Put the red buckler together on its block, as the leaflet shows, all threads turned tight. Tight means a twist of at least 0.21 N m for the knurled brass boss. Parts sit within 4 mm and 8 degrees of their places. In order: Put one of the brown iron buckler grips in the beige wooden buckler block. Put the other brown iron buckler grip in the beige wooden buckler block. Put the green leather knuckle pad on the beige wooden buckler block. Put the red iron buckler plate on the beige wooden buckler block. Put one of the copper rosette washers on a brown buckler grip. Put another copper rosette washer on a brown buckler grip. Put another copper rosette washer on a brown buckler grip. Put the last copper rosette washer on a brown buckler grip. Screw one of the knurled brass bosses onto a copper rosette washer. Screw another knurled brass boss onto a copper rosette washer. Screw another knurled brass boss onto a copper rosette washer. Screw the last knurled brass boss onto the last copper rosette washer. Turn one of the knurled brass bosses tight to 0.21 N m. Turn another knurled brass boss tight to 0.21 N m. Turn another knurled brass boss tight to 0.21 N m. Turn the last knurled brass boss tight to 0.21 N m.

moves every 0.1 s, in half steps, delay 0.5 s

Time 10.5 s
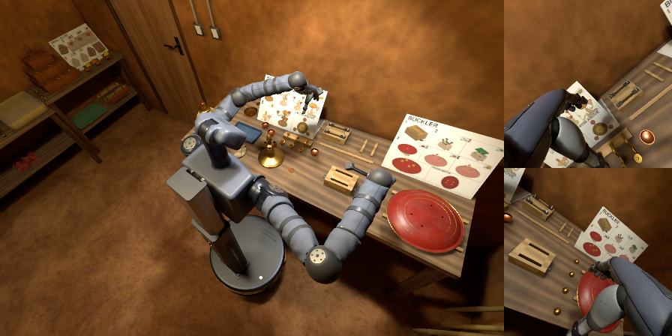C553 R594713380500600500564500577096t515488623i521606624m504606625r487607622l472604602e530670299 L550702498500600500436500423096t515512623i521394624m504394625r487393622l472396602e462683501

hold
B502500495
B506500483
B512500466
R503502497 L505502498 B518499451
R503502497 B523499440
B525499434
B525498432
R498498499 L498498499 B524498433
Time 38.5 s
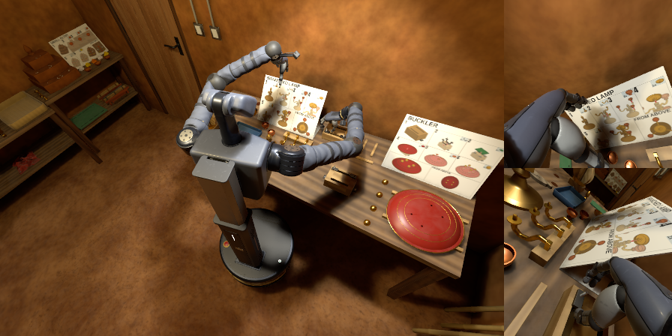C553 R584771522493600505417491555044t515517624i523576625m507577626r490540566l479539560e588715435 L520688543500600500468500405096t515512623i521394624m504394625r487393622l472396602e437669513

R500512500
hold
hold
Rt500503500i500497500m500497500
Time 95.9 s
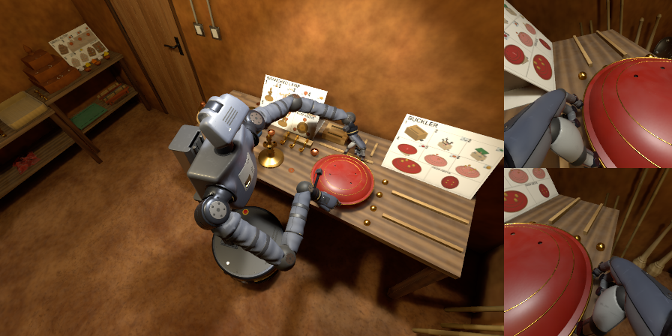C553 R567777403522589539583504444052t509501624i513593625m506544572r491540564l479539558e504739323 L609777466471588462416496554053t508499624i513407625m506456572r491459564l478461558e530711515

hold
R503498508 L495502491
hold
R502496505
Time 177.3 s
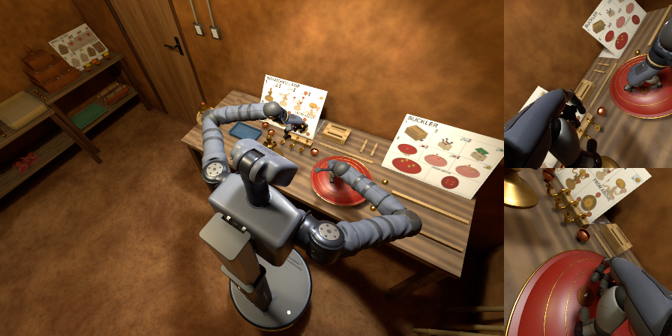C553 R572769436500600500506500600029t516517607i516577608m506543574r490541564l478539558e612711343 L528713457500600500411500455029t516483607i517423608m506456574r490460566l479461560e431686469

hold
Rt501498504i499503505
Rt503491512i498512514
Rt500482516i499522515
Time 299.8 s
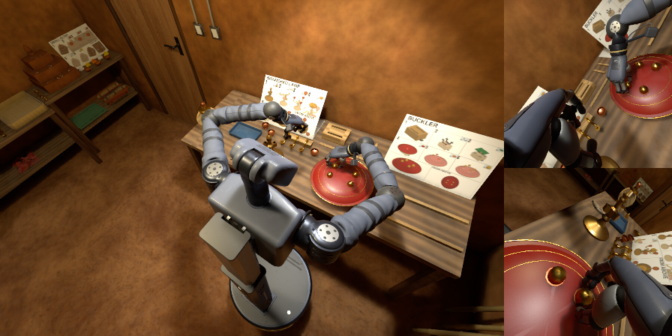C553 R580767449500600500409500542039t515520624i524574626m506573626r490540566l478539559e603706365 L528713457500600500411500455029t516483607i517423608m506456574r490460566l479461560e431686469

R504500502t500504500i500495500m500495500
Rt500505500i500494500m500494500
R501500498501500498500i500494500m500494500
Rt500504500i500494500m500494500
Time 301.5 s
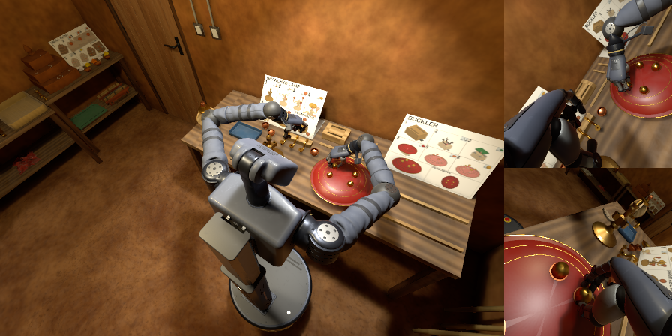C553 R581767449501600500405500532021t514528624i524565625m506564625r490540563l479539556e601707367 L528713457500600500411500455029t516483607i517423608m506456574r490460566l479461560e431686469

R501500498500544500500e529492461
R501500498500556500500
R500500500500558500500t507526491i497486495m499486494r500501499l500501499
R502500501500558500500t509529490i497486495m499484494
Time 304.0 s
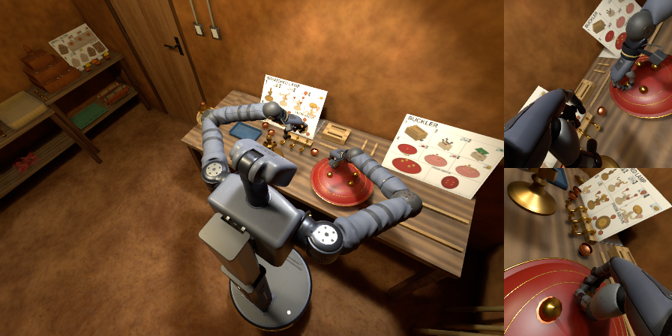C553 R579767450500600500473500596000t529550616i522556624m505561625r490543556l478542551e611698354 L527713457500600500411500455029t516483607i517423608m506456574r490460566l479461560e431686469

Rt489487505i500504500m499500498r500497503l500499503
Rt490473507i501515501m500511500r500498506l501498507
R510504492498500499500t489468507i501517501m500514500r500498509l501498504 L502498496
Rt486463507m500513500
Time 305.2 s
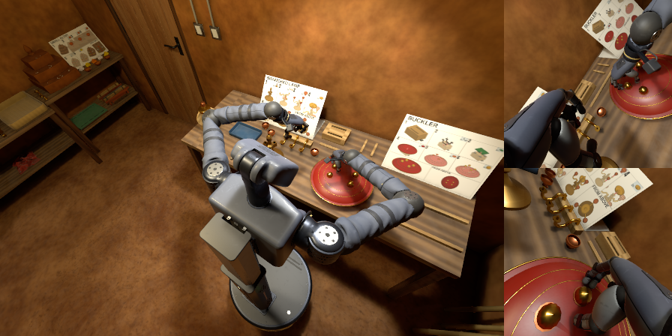C553 R581767449500600500494500600051t511508624i524574625m506574625r490540566l478540558e611697353 L529713457500600500411500455029t516483607i517423608m506456574r490460566l479461560e431686469

R502484496500498500500 L501500498
R503462497500496500500
R509448495500488500500e508466488
R513444491500478500500
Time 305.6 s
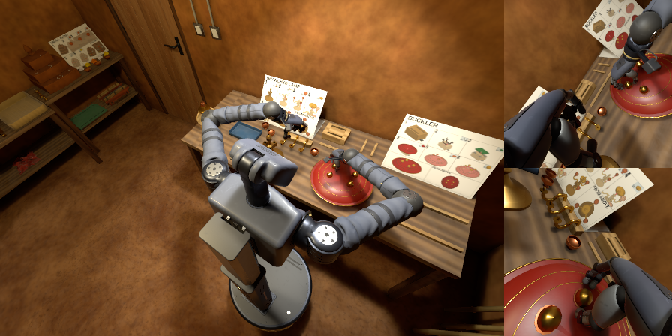C553 R580767450500600500494500600040t514519624i524574625m506574625r490540566l478539559e611697354 L528713457500600500411500455029t516483607i517423608m506456574r490460566l479461560e431686469

R519446487500472500500
R522452486500468500500
R528464482500466500500
R532474479500466500500
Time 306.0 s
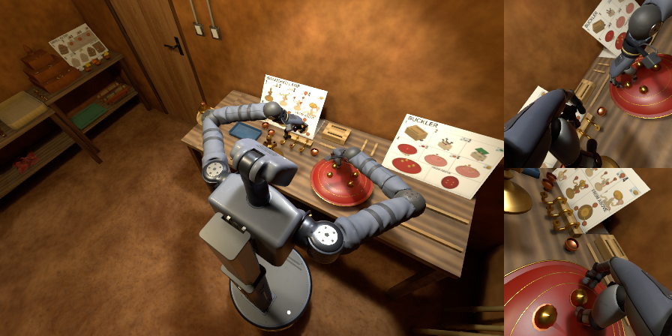C553 R581762449500600500491500600039t515520624i524574625m506574625r490540566l478539559e612695353 L528713457500600500411500455029t516483607i517423608m506456574r490460566l479461560e431686469

R536486475499464502500
R541494473500464500500
R542504471498466499500
R539510474498466499500e501512494
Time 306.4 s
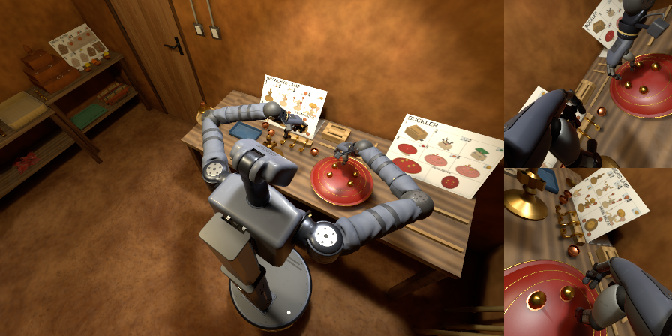C553 R585751446500600500470500595039t515520624i524574625m506574625r490540566l478539559e614690348 L528713457500600500411500455029t516483607i517423608m506456574r490460566l479461560e431686469

R535522476500464500500e498518499
R528532482502466501500e496524509
R522538486500470500500
R517534488498472499500
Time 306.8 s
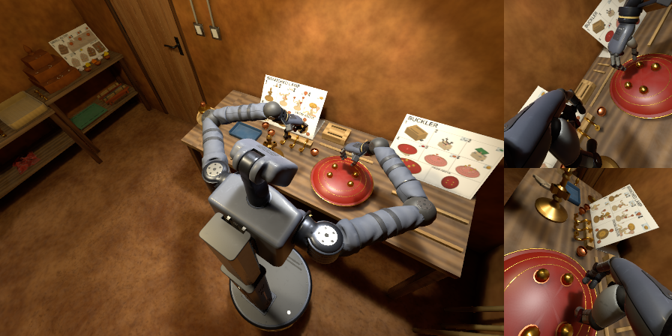C553 R594748441500600500446500584039t515520624i524574625m506574625r490540566l478539559e615692344 L528713457500600500411500455029t516483607i517423608m506456574r490460566l479461560e431686469

R513528491498478499500
R510522492500484500500
R507518494500490500500
R503520497
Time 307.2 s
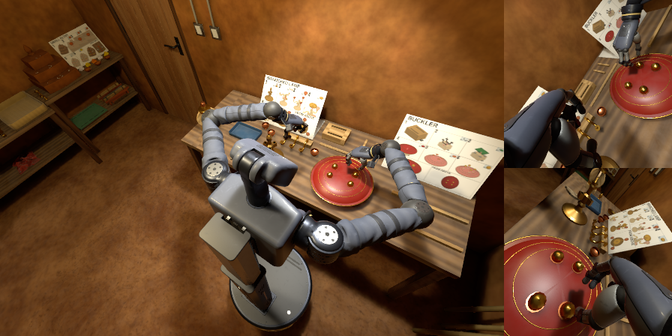C553 R600753436500600500427500568039t515520624i524574625m506574625r490540566l478539559e615696344 L528713457500600500411500455029t516483607i517423608m506456574r490460566l479461560e431686469

R501522498
R500524500
R500522500
R501520498
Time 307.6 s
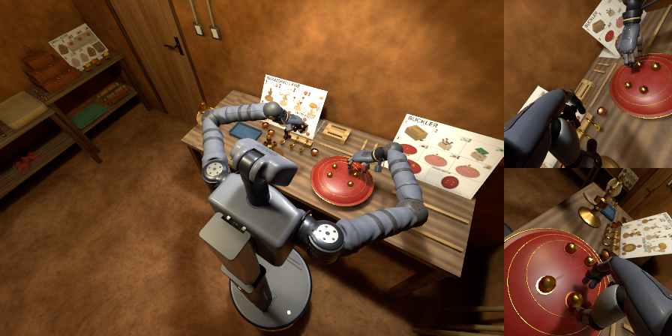C553 R603759434500600500418500557039t515520624i524574625m506574625r490540566l478539559e614700346 L528713457500600500411500455029t516483607i517423608m506456574r490460566l479461560e431686469

R502512501
R500504500
hold
R500500500
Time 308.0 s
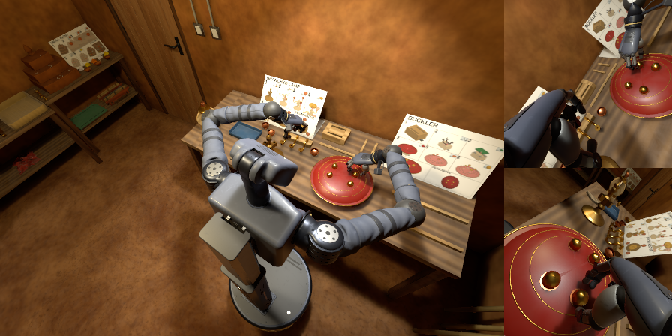C553 R603764434500600500417500556039t515520624i524574625m506574625r490540566l478539559e613703347 L528713457500600500411500455029t516483607i517423608m506456574r490460566l479461560e431686469

hold
hold
R500502500
Rt500501500i500498500m500498500
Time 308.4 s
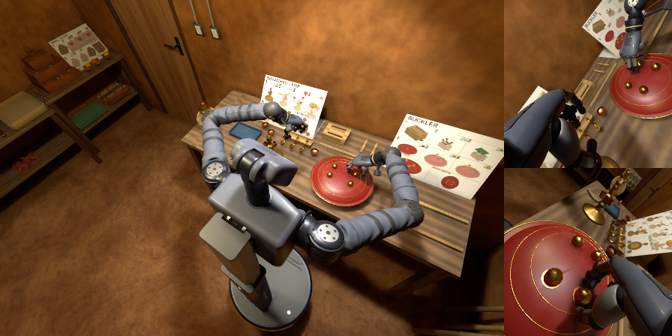C553 R604766434500600500417500556039t515520624i524574625m506574625r490540566l478539559e612704348 L528713457500600500411500455029t516483607i517423608m506456574r490460566l479461560e431686469

R499502502t500504500i500495500m500495500
Rt500505500i500495500m500495500
Ri500495500m500495500
Rt500504500i500495500m500495500
Rt500504500i500495500m500495500
Rt500504500i500495500m500495500
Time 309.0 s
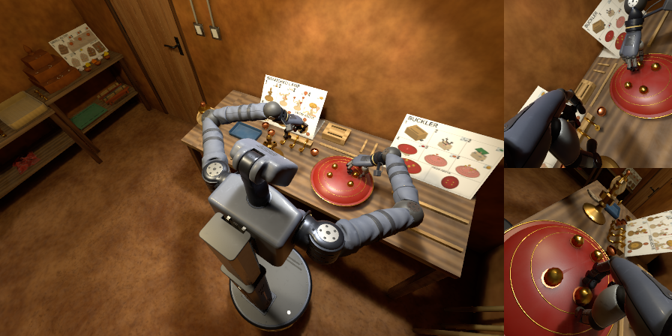C553 R604767434500600500417500556039t515520624i524574625m506573625r490540566l478539559e612704348 L528713457500600500411500455029t516483607i517423608m506456574r490460566l479461560e431686469

Rt500499500i500499500m500495500
Rt501508498i499495498m500497498
Rt502520494i498490497m500492496r500501498l501500498
Rt503531489i498485495m499488494r500500497
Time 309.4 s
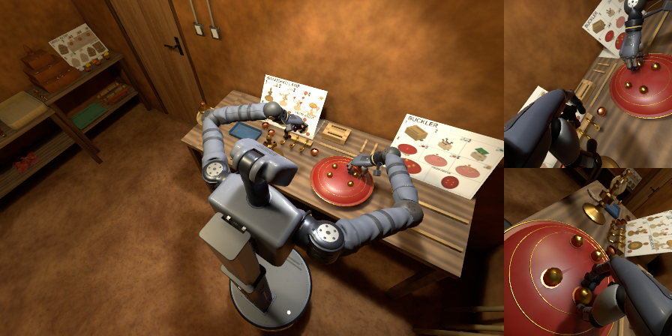C553 R604767434500600500417500556027t515524624i524567625m506567625r490540566l478539559e612705348 L528713457500600500411500455029t516483607i517423608m506456574r490460566l479461560e431686469

R501500498t503531488i498485495m499487494l501501497
Rt504530489i498484495m499486494r500500497
Rr500500497l500500498
Rt504524492i498486496m500489496r500500497l500500498
Rt503521493i498488496m500491496r500500497l500500498
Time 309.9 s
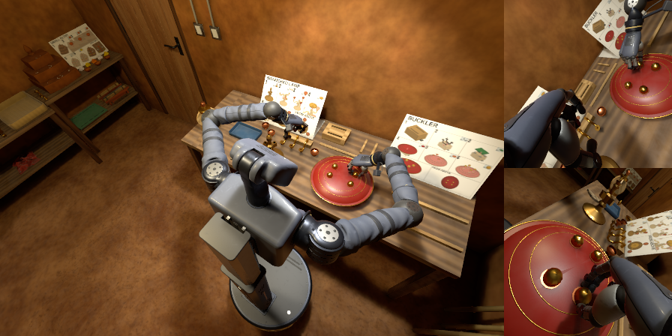C553 R604767434500600500417500556023t515526624i524565625m506563625r490540565l478539559e612705348 L528713457500600500411500455029t516483607i517423608m506456574r490460566l479461560e431686469

R498500499500504500500t503522493i497487496l500501498
R498500499500524500500t503525491i497485495m500489495r500501497l500501498
R499500497501544498500t503524492i498486496m500490496l500501498e517484459
R501500498501554498500t504523493i498487496m500491496l500501498
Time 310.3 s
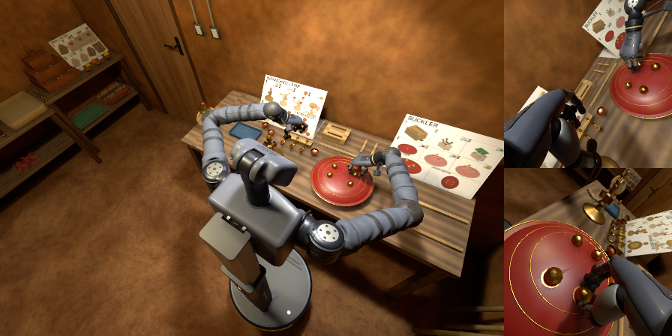C553 R604767434500600500417500556020t514528624i524565625m506563625r490540562l479540556e612705348 L528713457500600500411500455029t516483607i517423608m506456574r490460566l479461560e431686469

R501500498500558500500t505525491i497486495m500489495r499501499
R500500500500558500500t506528490i497484495m499487495
R500500500500558500500t506530489i497484494m499487494r499501499l500500499
R500500500500558500500r500502499e508466484
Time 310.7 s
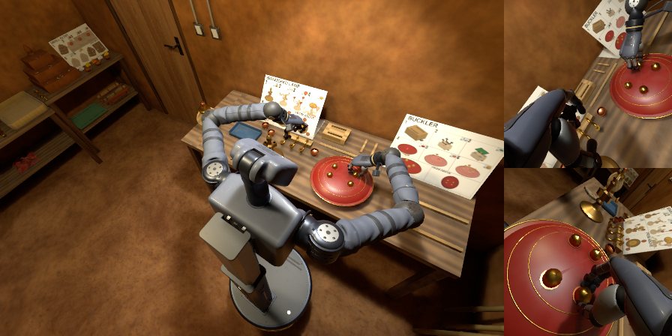C553 R604767434500600500422500562021t514528624i524565625m506562625r490540559l478541553e613705346 L528713457500600500411500455029t516483607i517423608m506456574r490460566l479461560e431686469

R500500500500556500500t506523493i498487496m500491496
R500500500500556500500
R500500500500558500500t505521493i498488496m501492497
R497500501500558500500t505524492i497486496m501491497
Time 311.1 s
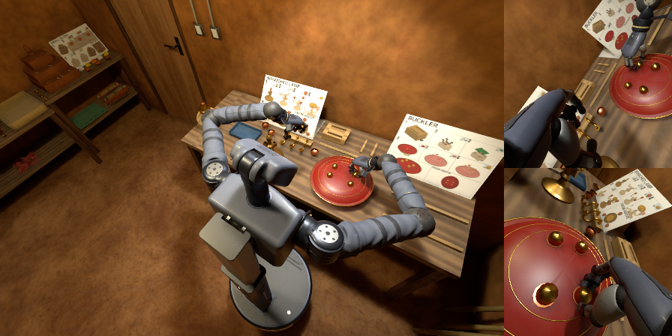C553 R604767434500600499453501588020t513528624i524564625m506563625r490541557l478542551e616700338 L528713457500600500411500455029t516483607i517423608m506456574r490460566l479461560e431686469

R497500501500558500500t506527490i497485495m500489496
R497500501500558500500t506530488i497483494m500488494
R499500502500560500500
R498500504500560500500
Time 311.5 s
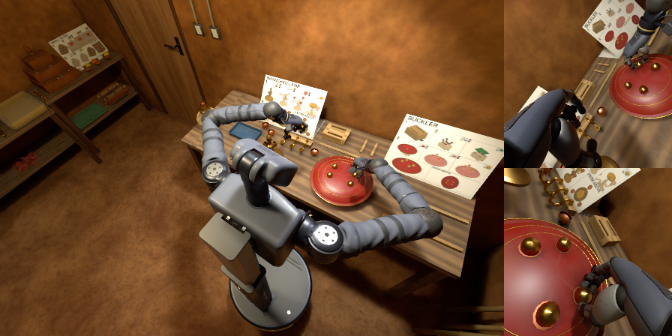C553 R604767434500600499494501600020t514528624i525564625m505562624r490543556l478542551e617694335 L528713457500600500411500455029t516483607i517423608m506456574r490460566l479461560e431686469

R498500504500558500500e490510535
R498498504500558500500
R498498504497558501500t509530488m499487494
R498498504497558501500
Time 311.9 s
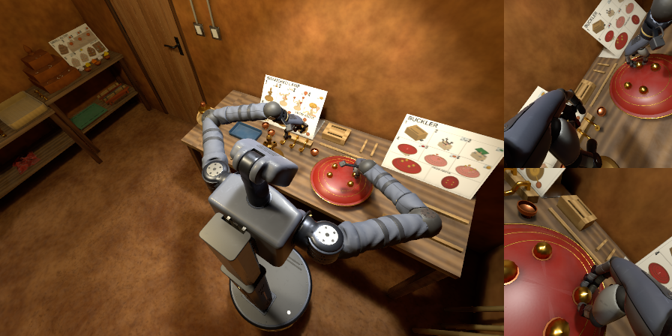C553 R604767434500600500536500593020t514528624i524564625m506562625r490543556l478542551e617696336 L528713457500600500411500455029t516483607i517423608m506456574r490460566l479461560e431686469

R499498502500558500500e481506551
R499498502500558500500
R499498502498556499500t510530488
R501498503497536501500
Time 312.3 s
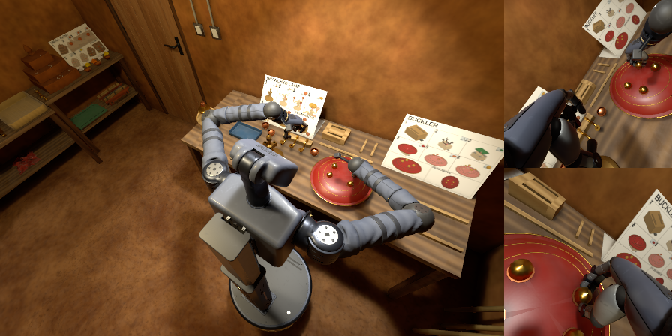C553 R604767434500600501571500570020t512528624i525564625m507563625r490543556l478542551e615699343 L528713457500600500411500455029t516483607i517423608m506456574r490460566l479461560e431686469

hold
Rt512530488
hold
hold
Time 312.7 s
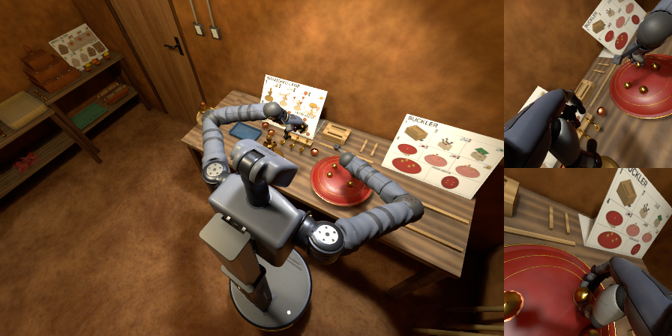C553 R604767434500600501594500535020t512528624i525564625m506563625r490543556l478542551e611701352 L528713457500600500411500455029t516483607i517423608m506456574r490460566l479461560e431687469

R500500500500500500500
hold
hold
hold
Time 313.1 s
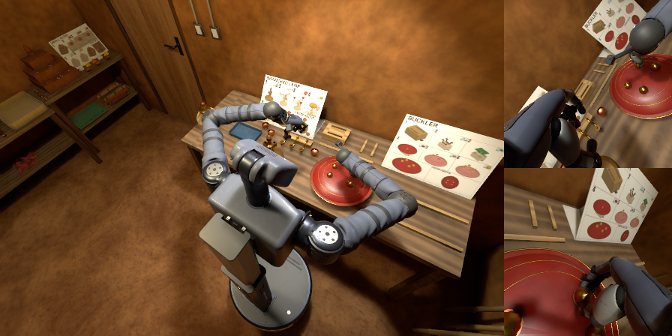C553 R604767434500600500598500520020t512528624i525564625m506563625r490543556l478542551e610702356 L528713457500600500411500455029t516483607i517423608m506456574r490460566l479461560e431687469

R500500500500500500500
hold
hold
hold
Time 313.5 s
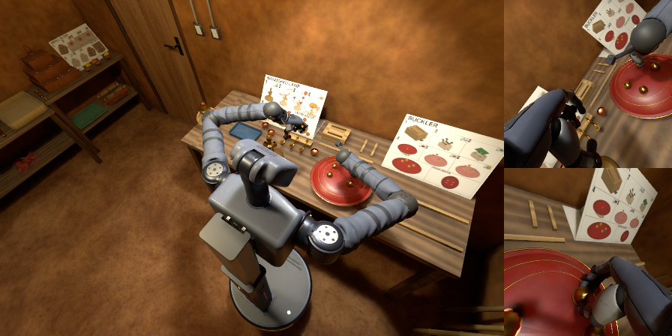C553 R604767434500600500598500520020t514528624i525564625m506562625r490543556l478542551e610702355 L528713457500600500411500455029t516483607i517423608m506456574r490460566l479461560e431687469

Rt508528490i496484495m499489496
Rt504513497i498493498m500495498
Rt500499500i501500500m500501500
Rt500498500i501501500m501502500
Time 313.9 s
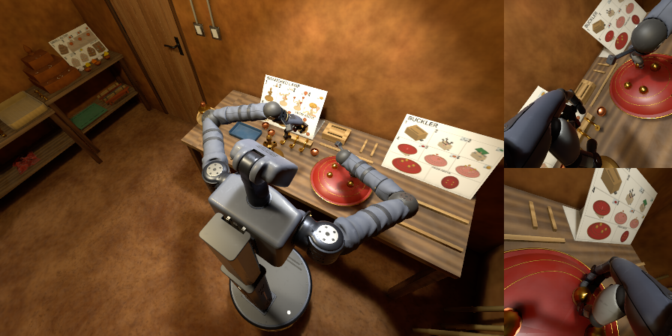C553 R604767433501600501598499521020t515528624i525564625m506562625r490543556l478542551e610702355 L528713457500600500411500455029t516483607i517423608m506456574r490460566l479461560e431687469

Rt500498500i500503500m500503500
Rt500497500i500504500m500504500
Rt501493500i500508500m500510500r500499502l500499501
Ri499506500r500498506l501498505
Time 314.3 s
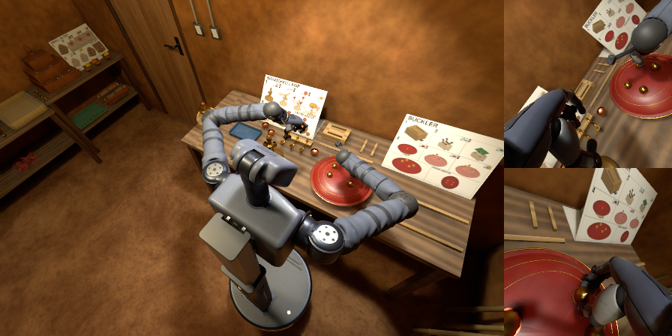C553 R604767433501600501598499521020t515528624i524565626m506562625r490543556l478542551e610702355 L528713457500600500411500455029t516483607i517423608m506456574r490460566l479461560e431687469

Rt500497500r500499504l500499504
Rr500497504l501498504
Rr500498504l501499504
R499500502499490502500t500501500l501499504
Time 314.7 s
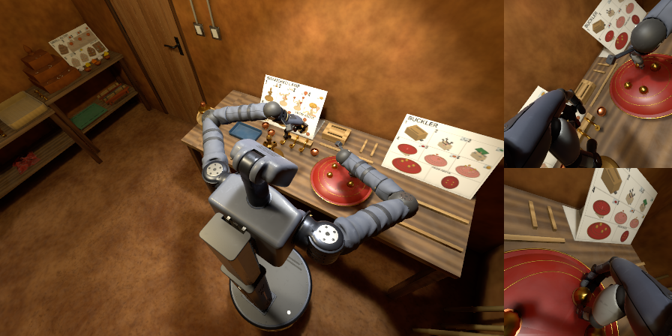C553 R604767434500600501598499520027t515524624i525568626m506565625r490543556l478542551e610702355 L528713457500600500411500455029t516483607i517423608m506456574r490460566l479461560e431687469

R500498504499476502500
R501498503500462500500r500500502
R502498501500450500500l500500501
R501500498500442500500r500501501e519482458
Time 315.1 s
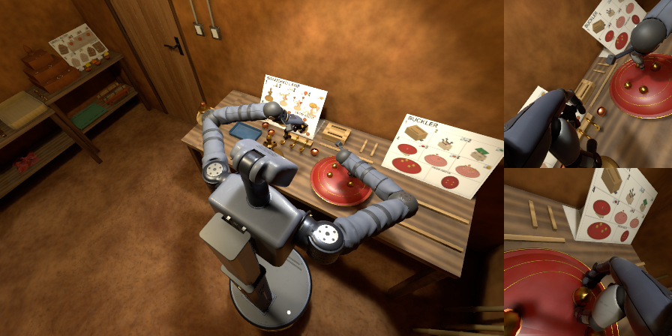C553 R604767434500600500598500520040t515519624i524574626m506574625r490541561l478540555e610702355 L528713457500600500411500455029t516483607i517423608m506456574r490460566l479461560e431687469

R501500498500438500500r500501501
R500500500500436500500
R500498500502434501500
R500498500502434501500
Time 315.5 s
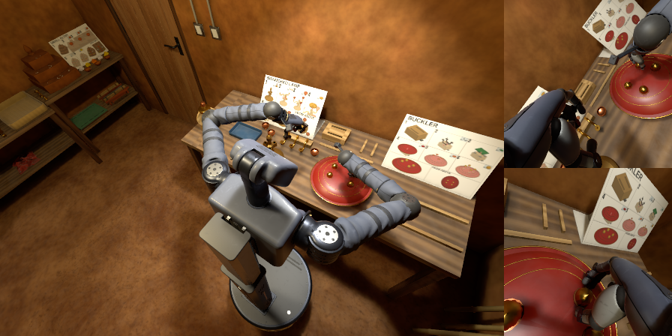C553 R604767434500600500593500536039t515520624i524574626m506574625r490539565l479539559e611701352 L528713457500600500411500455029t516483607i517423608m506456574r490460566l479461560e431687469

R501500498501434503500e509482467
R501502498499434502500
R500500500500436500500
R500500500500436500500
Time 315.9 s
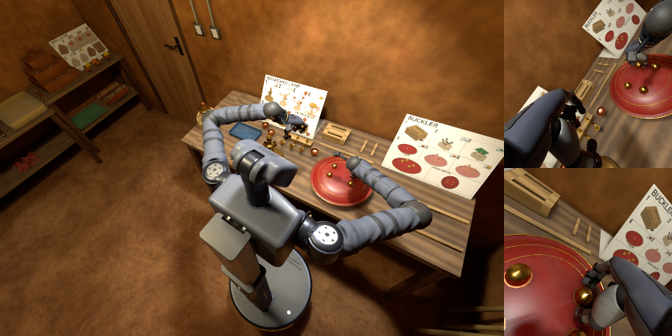C553 R604767434500600499568501573039t515520624i524574626m506574625r490540566l479539560e615698343 L528713457500600500411500455029t516483607i517423608m506456574r490460566l479461560e431687469

R502498501502438501500
R502498501502438501500
R500500500500436500500
R498500499500434500500
